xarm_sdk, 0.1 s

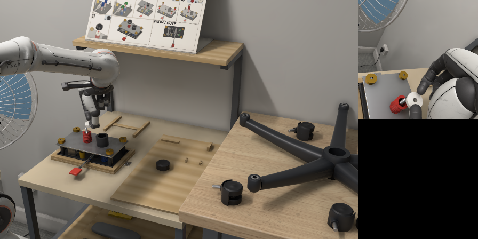R 575 56 122, 3 5 -100, 66 75 6, 11, tips 25 42 155, 25 88 157, 9 62 96, -14 58 85, -31 57 77. Base. Camera -494 -785 785, 81 39 -44, 43 -90 1
arm.set_servo_cartesian([575.3, 56.3, 122.4, 176.7, -0.2, 138.9])
arm.set_gripper_position(71)
arm.move_thumb(24.6, 42.3, 155.1)
arm.move_index(25.2, 87.7, 157.4)
arm.move_middle(9.2, 62.2, 95.7)
arm.move_ring(-14.5, 58.3, 85.4)
arm.move_little(-30.6, 57.2, 77.3)
base.move(0.0, 0.0, 0.0)

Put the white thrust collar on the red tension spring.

arm.set_servo_cartesian([574.0, 57.6, 121.7, 176.9, -0.7, 138.9])
arm.set_gripper_position(0)
arm.move_thumb(25.1, 46.1, 153.9)
arm.move_index(25.8, 83.9, 155.9)
arm.move_middle(9.1, 62.2, 96.3)
arm.move_ring(-13.9, 58.7, 85.0)
arm.move_little(-29.7, 57.2, 77.9)
